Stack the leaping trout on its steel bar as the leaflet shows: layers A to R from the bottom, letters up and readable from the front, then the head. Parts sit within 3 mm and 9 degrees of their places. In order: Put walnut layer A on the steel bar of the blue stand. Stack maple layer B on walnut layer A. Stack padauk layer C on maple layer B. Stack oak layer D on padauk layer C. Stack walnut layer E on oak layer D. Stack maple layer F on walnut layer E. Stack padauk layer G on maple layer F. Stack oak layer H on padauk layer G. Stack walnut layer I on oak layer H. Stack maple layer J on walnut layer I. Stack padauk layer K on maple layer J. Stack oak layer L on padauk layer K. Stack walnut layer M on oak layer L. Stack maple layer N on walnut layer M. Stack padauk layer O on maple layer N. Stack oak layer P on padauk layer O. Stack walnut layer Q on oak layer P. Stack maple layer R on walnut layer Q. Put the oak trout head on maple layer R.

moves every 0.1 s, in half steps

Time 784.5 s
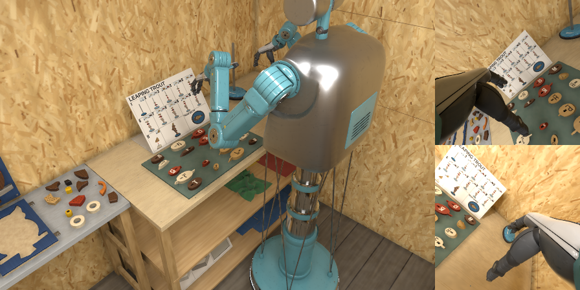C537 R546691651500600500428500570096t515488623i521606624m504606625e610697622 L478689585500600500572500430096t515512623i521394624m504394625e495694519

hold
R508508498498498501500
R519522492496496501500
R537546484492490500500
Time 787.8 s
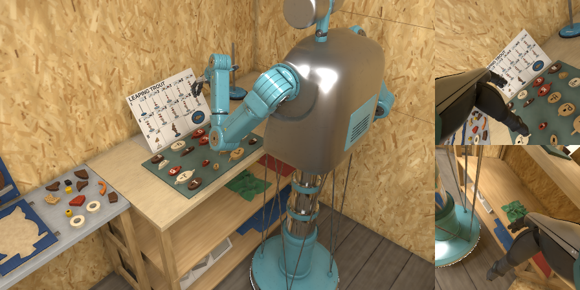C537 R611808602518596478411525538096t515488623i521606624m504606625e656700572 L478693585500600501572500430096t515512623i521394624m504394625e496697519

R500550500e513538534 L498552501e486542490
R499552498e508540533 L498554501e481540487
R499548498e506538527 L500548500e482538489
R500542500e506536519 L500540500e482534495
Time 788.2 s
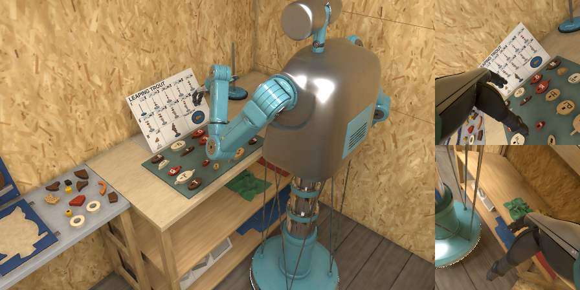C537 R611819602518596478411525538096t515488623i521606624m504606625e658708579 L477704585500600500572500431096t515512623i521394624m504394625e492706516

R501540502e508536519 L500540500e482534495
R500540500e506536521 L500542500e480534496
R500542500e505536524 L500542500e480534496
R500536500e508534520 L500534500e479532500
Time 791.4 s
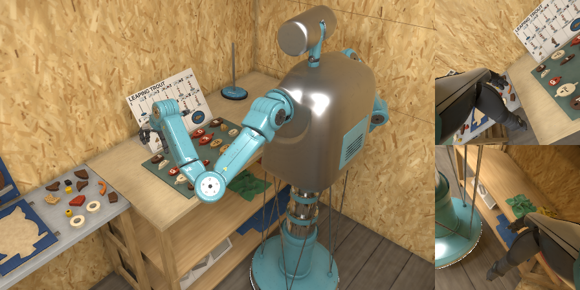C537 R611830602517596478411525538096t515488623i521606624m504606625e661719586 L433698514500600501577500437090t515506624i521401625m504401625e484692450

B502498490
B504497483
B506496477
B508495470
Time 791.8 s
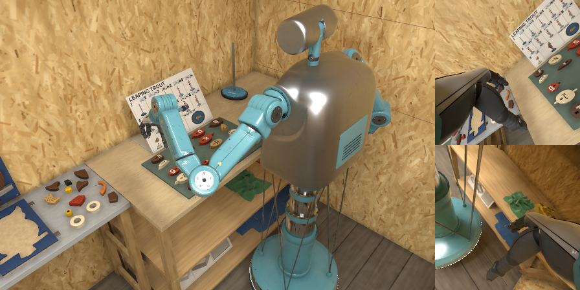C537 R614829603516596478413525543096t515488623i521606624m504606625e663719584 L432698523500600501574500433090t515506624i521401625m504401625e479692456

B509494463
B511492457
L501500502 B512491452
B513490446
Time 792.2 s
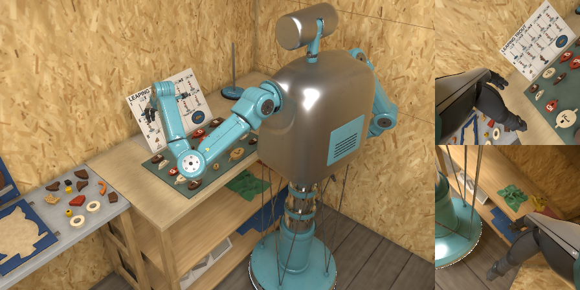C537 R623830603513596475420525555096t515488623i521606624m504606625e668719578 L431698553500600500563500423090t515506624i521401625m504401625e469692476

B514490441
B515489437
B517488433
B518486428
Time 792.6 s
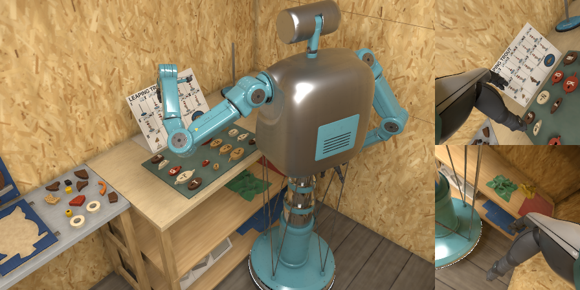C537 R635829602508596473433525570096t515488623i521606624m504606625e674719569 L436698591500600500547500412090t515506624i521401625m504401625e459692507

B518486425
B518486423
B519485421
B519485419
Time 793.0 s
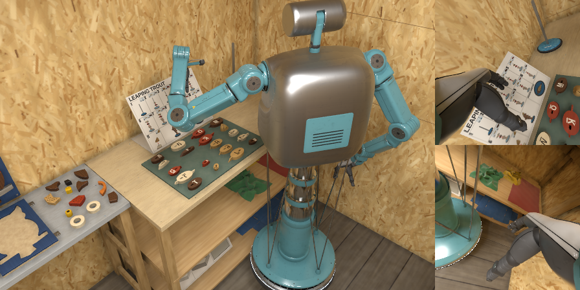C537 R649829597501596472452525584096t515488623i521606624m504606625e678719556 L453698635500600500524500403090t515506624i521401625m504401625e455692547

B520485418
B520485418
B520484419
B519485419
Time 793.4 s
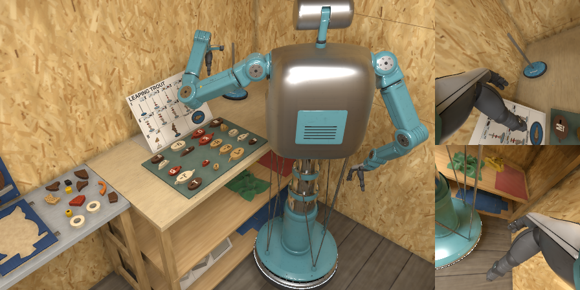C537 R660829590495596473472525593096t515488623i521606624m504606625e680719542 L478698670500600500502500400090t515506624i521401625m504401625e461692590

B519485420
B518485422
B518486425
B517487429
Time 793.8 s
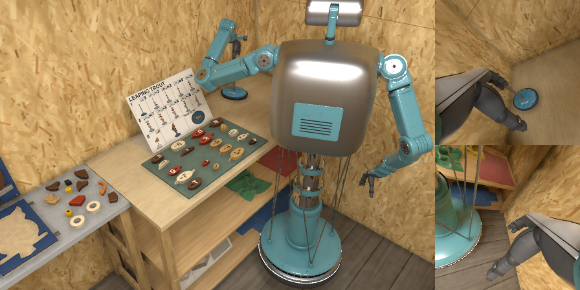C537 R671830578487596475498525597096t515488623i521606624m504606625e678719528 L518698704500600500475500403090t515506624i521401625m504401625e477692627

B517488432
B516488436
B514489440
B513490445
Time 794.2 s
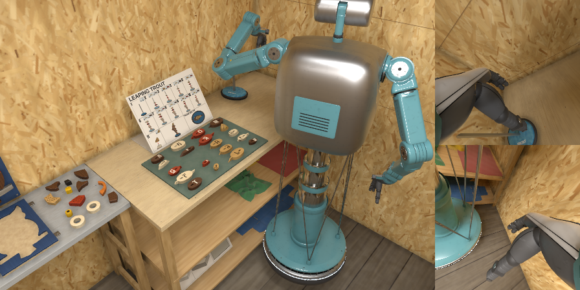C537 R677830570483596478515525596096t515488623i521606624m504606625e674719517 L547698720500600500458500409090t515506624i521401625m504401625e497692655

B512492451
B511493457
B509493463
B508494469
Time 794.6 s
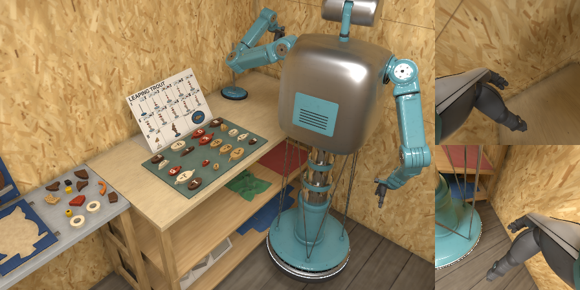C537 R680830561480596480529525592096t515488623i521606624m504606625e669719511 L574698730500600500445500416090t515506624i521401625m504401625e513692671

B506496475
B504497482
B503498489
hold
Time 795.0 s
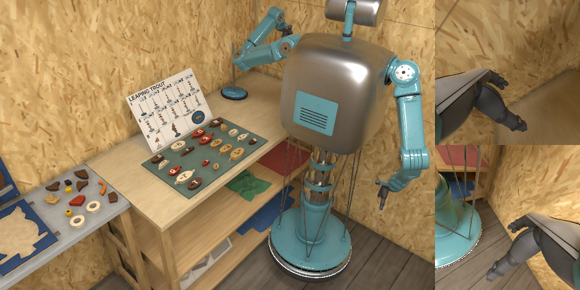C537 R681829559479596481533525591096t515488623i521606624m504606625e667719508 L583698732500600500441500419090t515506624i521401625m504401625e521692677

hold
hold
hold
hold
hold
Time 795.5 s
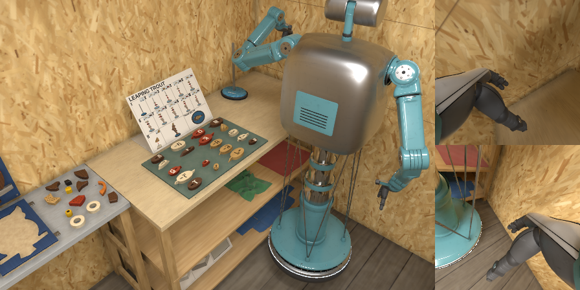C537 R681830558479596481533525591096t515488623i521606624m504606625e667719508 L583698732501600500441500419090t515506624i521401625m504401625e521692677

L484496503
L463492507
L433484512500498500500
L405478517
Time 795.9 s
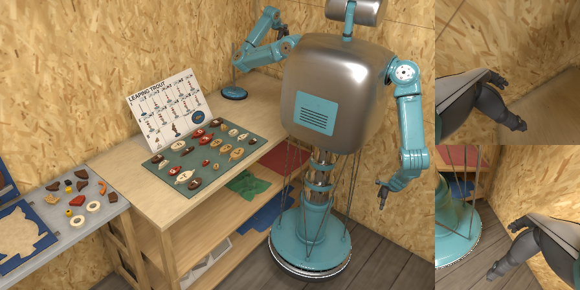C537 R681830559479596481533525591096t515488623i521606624m504606625e667719508 L575696733501600500442501419090t515506624i521401625m504401625e521694675

L389474520500496500500
L381472522
L379472523499496503500e474472489
L379472523e472464492
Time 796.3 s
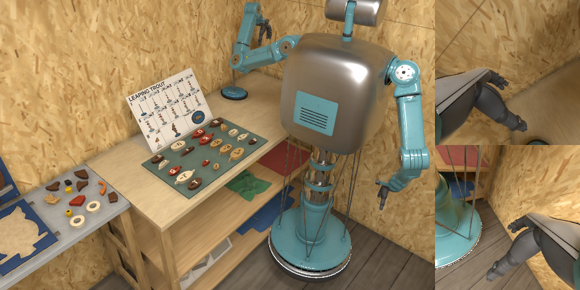C537 R681830559479596481533525591096t515488623i521606624m504606625e667719508 L551691738501600500444501417090t515506624i521401625m504401625e518693672

L379470523e476460497
L382470524501496502500e477456499
L386472523e482456503
L393476520501496504500
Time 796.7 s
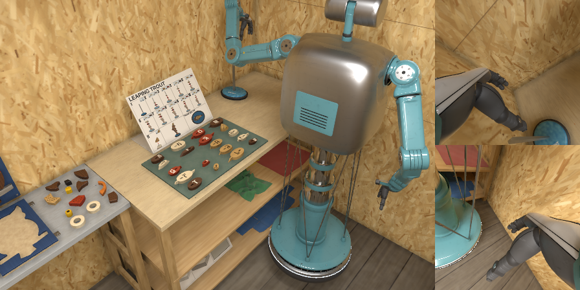C537 R681830558479596481533525591096t515488623i521606624m504606625e667719508 L526685743501600500445501416090t515506624i521401625m504401625e513684672

L403488519
L415502518501496502500
L433508514
L453510510
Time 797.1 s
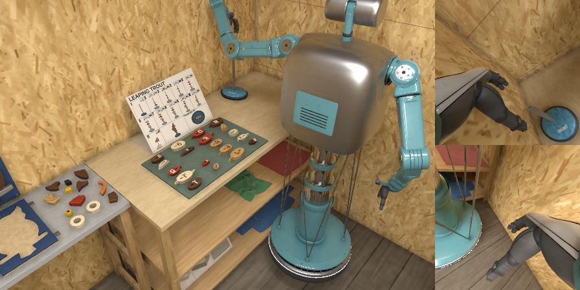C537 R681830559479596481533525591096t515488623i521606624m504606625e667719508 L508684746501600500447501415090t515506624i521401625m504401625e512677675

L476506505
hold
L500500500
hold
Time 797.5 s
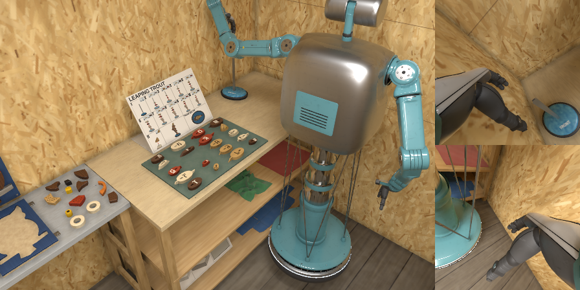C537 R681830558479596481533525591096t515488623i521606624m504606625e667719508 L505685747500600500447500415090t515506624i521401625m504401625e512676675

hold
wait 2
L494508502501500504500
L488518502502500508500
L480534504505500511500
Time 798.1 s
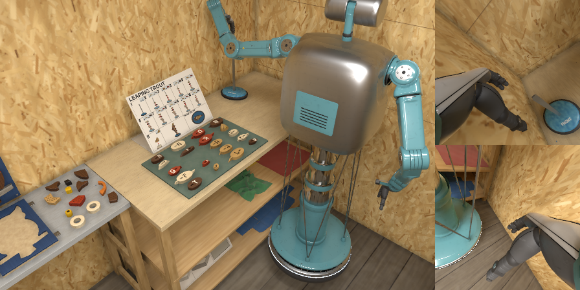C537 R681830558479596481533525591096t515488623i521606624m504606625e667719508 L503687747496600502447500415090t515506624i521401625m504401625e512677675

L473546506511502515500
L468556506512502517500
L470562505510502518500
L476574505508502512500
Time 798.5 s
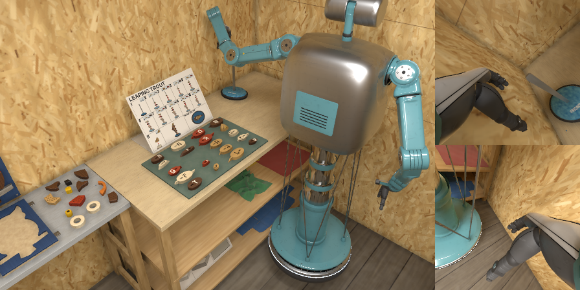C537 R681830558479596481533525591096t515488623i521606624m504606625e667719508 L496700749484598509446499416090t515506624i521401625m504401625e512685670

L487584504507502508500e502542472
L494594502503500503500
L497598499
L500602500
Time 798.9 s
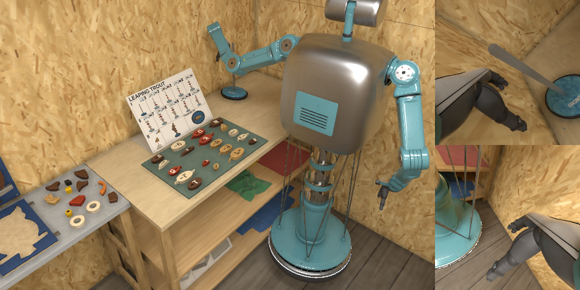C537 R681830558479596481533525591096t515488623i521606624m504606625e667719508 L495720749482598511446500416090t515506624i521401625m504401625e514694665

L500602500
L500602500
L500602500
L500602500
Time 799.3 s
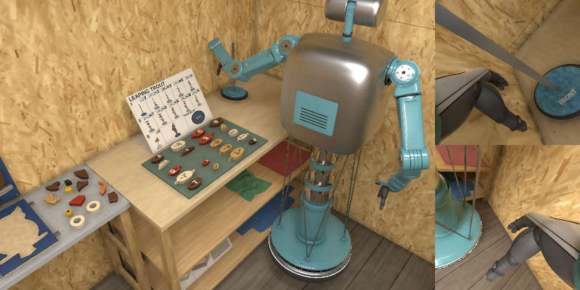C537 R681830558479596481533525591096t515488623i521606624m504606625e667719508 L495742750483598511446500416090t515506624i521401625m504401625e517701663

L500600500
L500598500
L502592499
L502574499
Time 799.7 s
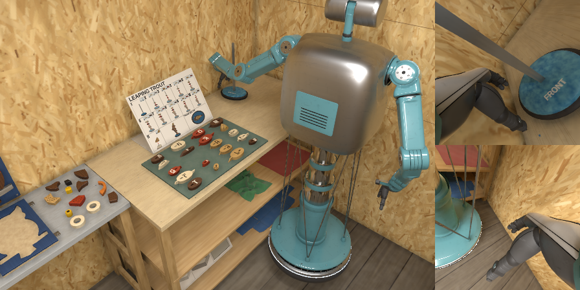C537 R681830559479596481533525591096t515488623i521606624m504606625e667719508 L495760750483598511446500416090t515506624i521401625m504401625e522705665

L500554500
L500536500
L499528498
L500522500
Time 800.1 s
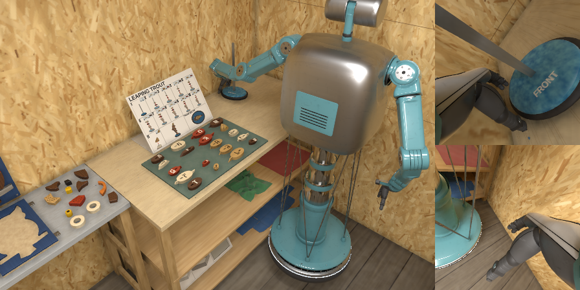C537 R681830558479596481533525591096t515488623i521606624m504606625e667719508 L495770749483598511446500416090t515506624i521401625m504401625e525706668

L500520500
L500514500
L500510500
hold
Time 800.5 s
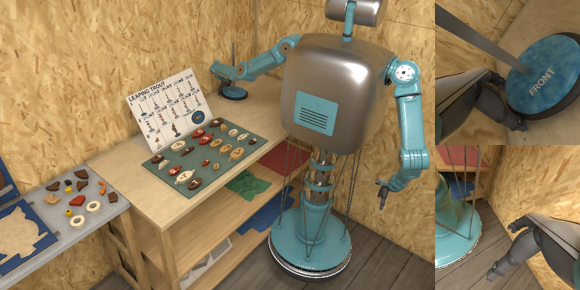C537 R681830558479596481533525591096t515488623i521606624m504606625e667719508 L495773749483598511446500416090t515506624i521401625m504401625e525705670

hold
L502502499
L503500497
L508498493
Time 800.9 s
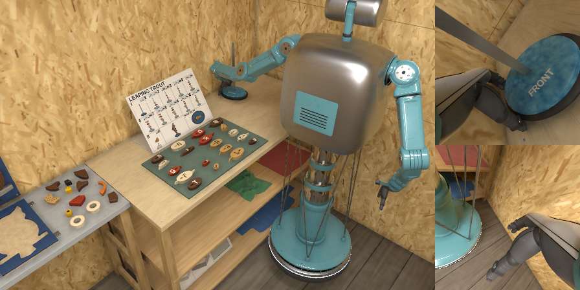C537 R681830559479596481533525591096t515488623i521606624m504606625e667719508 L495773749483598511446500416090t515506624i521401625m504401625e525706669

L510496491500498500500
L511496488500494500500
L511498488500488500500
L512500486500486500500
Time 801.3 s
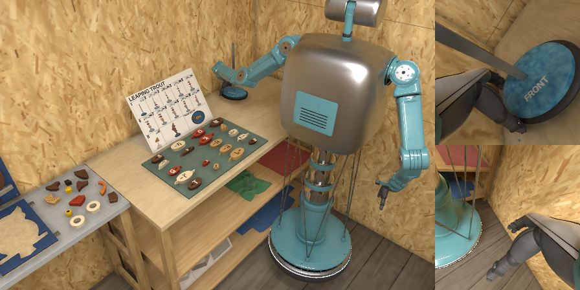C537 R681829559479596481533525591096t515488623i521606624m504606625e667719508 L497772747482598511450500414092t513508624i520400625m504401625e526710663

L514500483500484500500t503497501i501501501
L514502483500484500500
L515502481499484498500t506496502i502505502
L517502480499484498500t508495502i503508502
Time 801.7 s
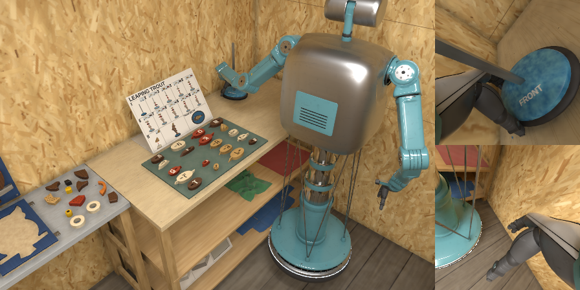C537 R681829559479596481533525591096t515488623i521606624m504606625e667719508 L499771744480598509462500408096t509510623i519393623m504400625e527714656

L518504478497484499500t510493503i503510503
L518506478497484499500t507492503i503510503m500502500
L518508478499486498500t505489503i502512504m500504500
L516510478499488498500m501505500
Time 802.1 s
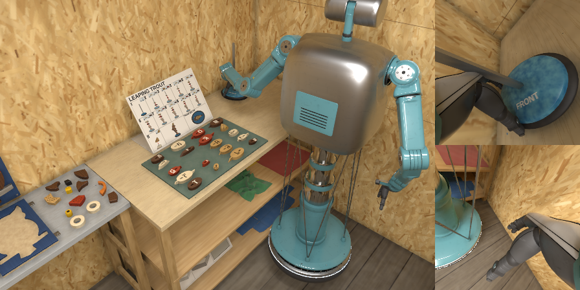C537 R681830558479596481533525591096t515488623i521606624m504606625e667719508 L501770742479598507472501404096t509509623i519392623m503399625e529718651

L515512481497490499500m501504500
L512512484
L509510487
L503500491
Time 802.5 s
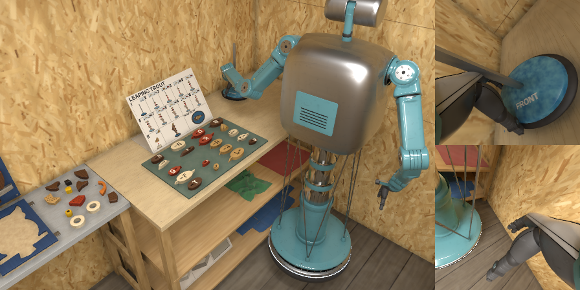C537 R681830559479596481533525591096t515488623i521606624m504606625e667719508 L501770740480598506476501403096t508507624i519392623m504399625e530719649

L498490492
L492482496i501511503
L489478499498500501500t502496501
L490478501t501496501i501508502
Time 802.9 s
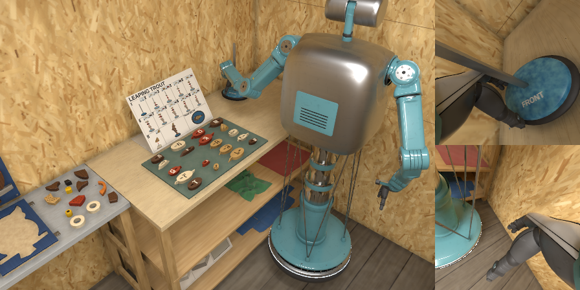C537 R681830558479596481533525591096t515488623i521606624m504606625e667719508 L500766740480598505476500403083t514500626i520401626m504403625e528718649

L494486500t501505499i501501500m500498500
L496492501
hold
hold
hold
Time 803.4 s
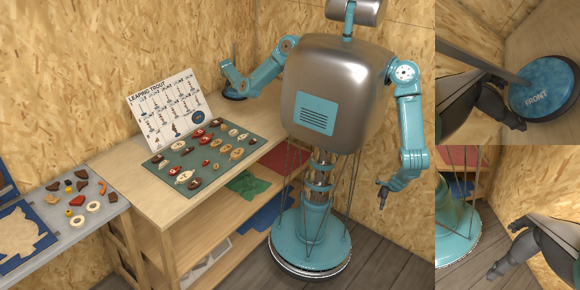C537 R681830558479596481533525591096t515488623i521606624m504606625e667719508 L499764740480598505476500403089t515505625i521401626m504401625e527717649

L496498501t501496500i500505500m500506500
L490494503t501490500i500511500m500512500
L487492504t500490500i500511500m500512500
L485492507500504500500t500491499i500510499m500512500
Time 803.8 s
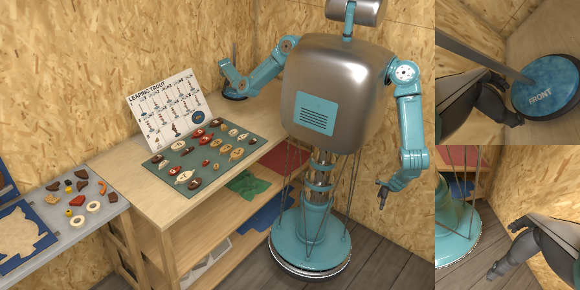C537 R681830558479596481533525591096t515488623i521606624m504606625e667719508 L497763741480598505476500403068t515496625i521412626m504413625e526716650

L487496512500510500500t500491499i500511499m500512500
L490500516500512500500t500490500i500512500m500511500
L493502517500514500500t500489500i500505500m500505500
L493502519500516500500t500496500i500504500m500503500
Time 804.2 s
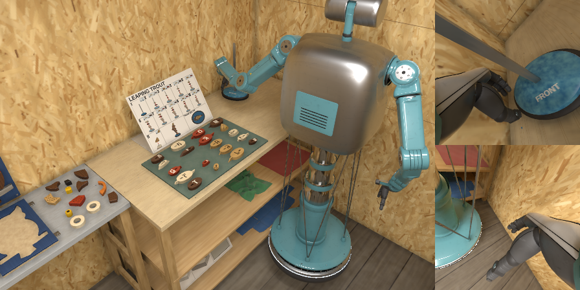C537 R681830559479596481533525591096t515488623i521606624m504606625e667719508 L495763743480598506468500405046t515485624i521423625m504424625e524713654

L492504521500518500500t500497500i500502500
L491504519500518500500i500501500
L493504519500518500500t500492499i500505500m500503500
L493504519500516500500t500499500i500500501m499500500
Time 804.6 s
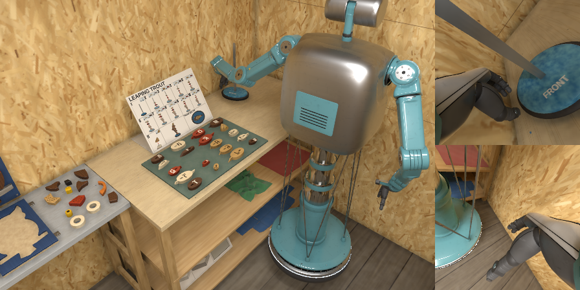C537 R681830558479596481533525591096t515488623i521606624m504606625e667719508 L494764748482598509454500411037t515479624i521427625m504427625e523708662

L493504519500514500500t500493499i500504499m500502499
L495502516500514500500t500502500i500499500m500499500
L497504509500510500500
L497508505
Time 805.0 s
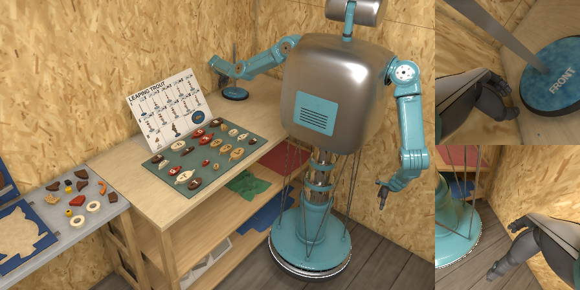C537 R681830559479596481533525591096t515488623i521606624m504606625e667719508 L493765751482598511447500415038t515480624i521427625m504426625e523703669

L498514501500502500500i500499500
L500516500
L500518500
L500518500
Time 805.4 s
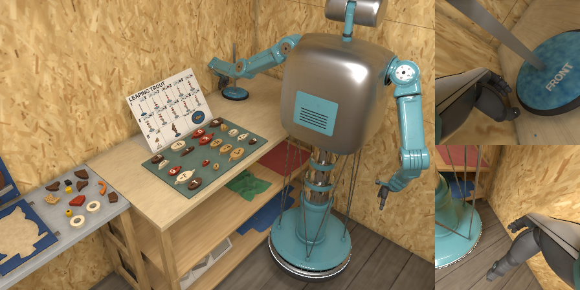C537 R681830558479596481533525591096t515488623i521606624m504606625e667719508 L492769751483598511447500416039t515481624i521426625m504426625e524702671

L500518500
L500518500
L500512500
L500508500
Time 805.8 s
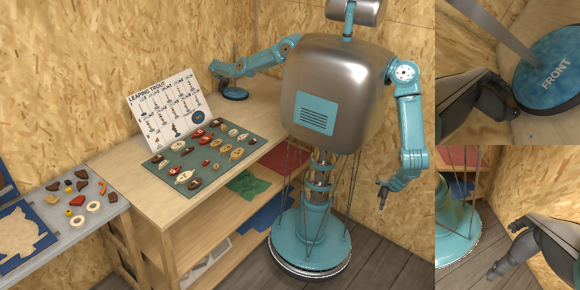C537 R681830559479596481533525591096t515488623i521606624m504606625e667719508 L493772751483598511447500415039t515481624i521426625m504426625e525701674

hold
hold
hold
L504500499
L505500496
